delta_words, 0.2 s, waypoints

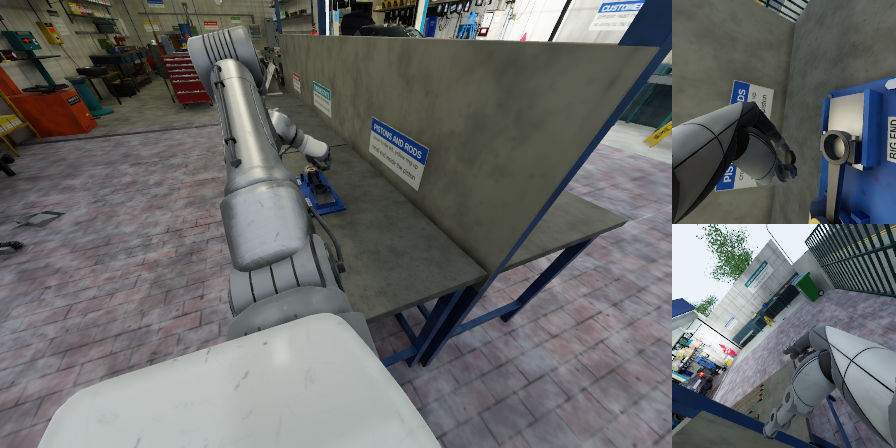R 489 37 118, 1 22 98, 99 11 -3, 104, tips 9 -10 133, 25 112 135, 7 113 135, -11 113 131. L -49 406 820, 20 82 53, -95 4 31, 11, tips 15 -29 134, 17 -65 136, 7 -49 68, -11 -47 60. Base. Head 71 40. Camera 535, 0 65 76, 100 0 0

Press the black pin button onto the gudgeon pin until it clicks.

R right 0 tipaway 0 L left 36 down 4 away 48 ccw 8 close 11t501487497i502513496m500500500r500500500 E500500
